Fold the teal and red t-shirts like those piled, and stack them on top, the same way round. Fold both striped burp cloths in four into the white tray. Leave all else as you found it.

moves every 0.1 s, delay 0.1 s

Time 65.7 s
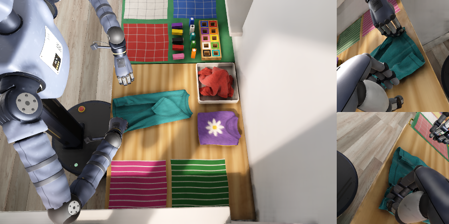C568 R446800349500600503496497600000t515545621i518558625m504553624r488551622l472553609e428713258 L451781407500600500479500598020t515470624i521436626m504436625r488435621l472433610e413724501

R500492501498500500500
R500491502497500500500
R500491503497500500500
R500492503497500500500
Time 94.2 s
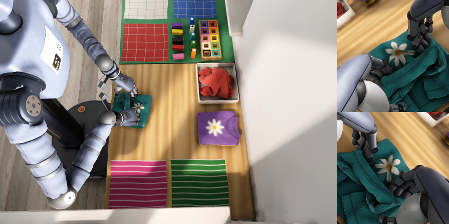C568 R456793361476596513590517540044t515517624i521577626m504576625r487577622l472579609e416734270 L452793389480596483403483517045t515483624i521424625m504423625r488423622l472421609e392752468

R487502498 L487502498
R487502498 L487502498
R487502498 L487502498
R488502499 L488501499
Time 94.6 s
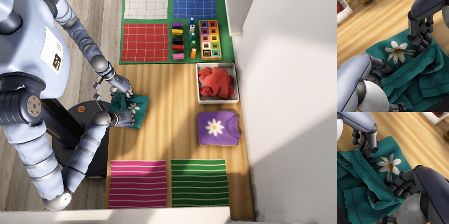C568 R450793360476596513590517540044t515517624i521577626m504576625r487577622l472579609e412734269 L447794388480596483403483517045t515483624i521424625m504423625r488423622l472421609e388751468

R487502499 L487501499
R487501499 L487501498
R486500498 L486501498e494499502
R486500498 L485500498
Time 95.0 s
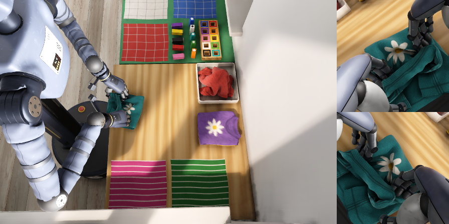C568 R445794360476596513590517540044t515517624i521577626m504576625r487577622l472579609e409734267 L442794387480596483403483517045t515483624i521424625m504423625r488423622l472421609e384751469

R487501498 L487500499
R489500499 L490500499
R493498499 L493498499
R496495499 L496495500
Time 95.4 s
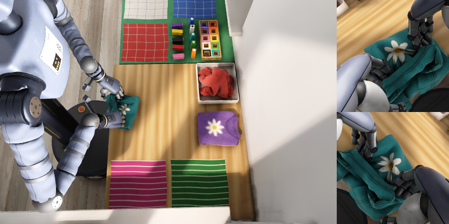C568 R440794359476596513590517540044t515517624i521577626m504576625r487577622l472579609e405733266 L436794387480596483403483517045t515483624i521424625m504423625r488423622l472421609e381750469

R498491500500500499500 L498491500500500499500
R499487500 L499487500
R499483500501500498500 L499483500500500498500
R499482500501500498500 L499482500500500498500
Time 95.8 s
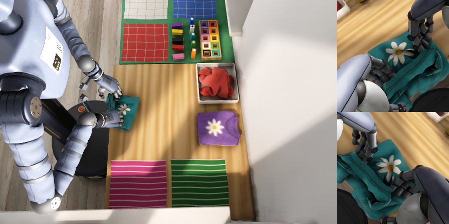C568 R438790359477596513590516540044t515517624i521577626m504576625r487577622l472579609e404732265 L435790386481597482403484517045t515483624i521424625m504423625r488423622l472421609e380750469

R499488500 L499488500
hold
hold
R501500500
